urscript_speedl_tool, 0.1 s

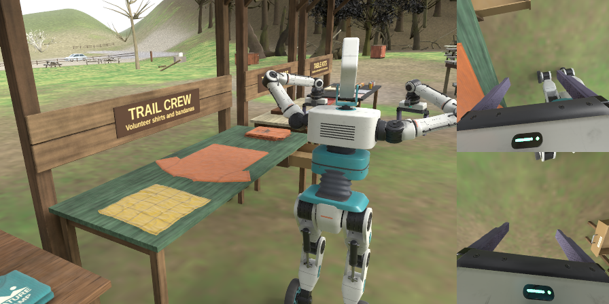R 1002 537 1942, 16 98 13, -63 0 78, 128. L 527 556 2202, 0 100 0, 85 0 -52, 128. Base. Camera 1654, -1 31 95, 100 2 0

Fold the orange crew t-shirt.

speedl(in_tool([0.000, 0.000, 0.000, 0.00, 0.00, 0.00]), a=5) # right
rq_move(0) # right
speedl(in_tool([0.000, 0.000, 0.000, 0.00, 0.00, 0.00]), a=5) # left
rq_move(0) # left
set_base([0.015, 0.000, 0.07])
